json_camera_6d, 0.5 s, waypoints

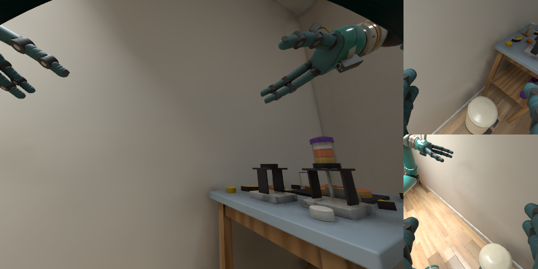R 155 -123 279, -93 35 13, 24 30 92, 126, tips 0 -75 146, 12 74 147, -12 74 147. L -334 -111 274, 35 65 67, 93 -14 -35, 126, tips 0 75 145, 12 -74 147, -12 -74 147. Base. Head -1 -13. Camera 914, 0 -97 23
{"right": {"position": [0.155, -0.123, 0.279], "rotation": [-0.288, -0.886, 0.363, 0.242, 0.300, 0.923], "gripper": 0.126, "thumb": [0.000, -0.075, 0.146], "index": [0.012, 0.074, 0.147], "middle": [-0.012, 0.074, 0.147]}, "left": {"position": [-0.334, -0.111, 0.274], "rotation": [0.133, -0.745, 0.654, 0.928, -0.138, -0.346], "gripper": 0.126, "thumb": [0.000, 0.075, 0.145], "index": [0.012, -0.074, 0.147], "middle": [-0.012, -0.074, 0.147]}, "base": [0.000, 0.000, 0.000], "head": [-0.024, -0.231]}

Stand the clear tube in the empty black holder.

{"right": {"position": [0.155, -0.123, 0.279], "rotation": [-0.287, -0.886, 0.363, 0.243, 0.300, 0.923], "gripper": 0.126, "thumb": [0.000, -0.075, 0.146], "index": [0.012, 0.074, 0.147], "middle": [-0.012, 0.074, 0.147]}, "left": {"position": [-0.333, -0.111, 0.274], "rotation": [0.134, -0.744, 0.655, 0.928, -0.137, -0.346], "gripper": 0.126, "thumb": [0.000, 0.075, 0.145], "index": [0.012, -0.074, 0.147], "middle": [-0.012, -0.074, 0.147]}, "base": [-0.001, -0.080, 0.101], "head": [-0.024, -0.231]}
